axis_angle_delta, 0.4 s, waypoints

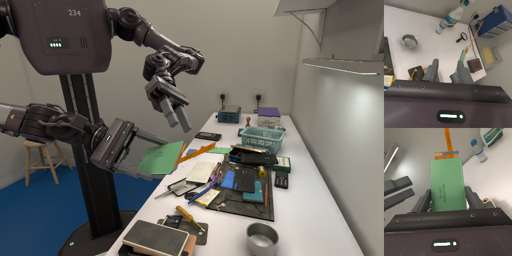R 623 122 1007, 64 72 -28, 45 -64 -62, 72. L 601 197 1067, 82 -5 -58, 31 -81 50, 40. Camera 1027 4 1214, -84 44 -32, 48 88 -3

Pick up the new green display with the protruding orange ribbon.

right position: 0.0 0.0 0.0; rotation: 0.64 0.71 -0.28 40.9; gripper: 5.5
left position: 0.1 1.4 -0.4; rotation: 0.40 -0.38 -0.83 13.0; gripper: 3.4
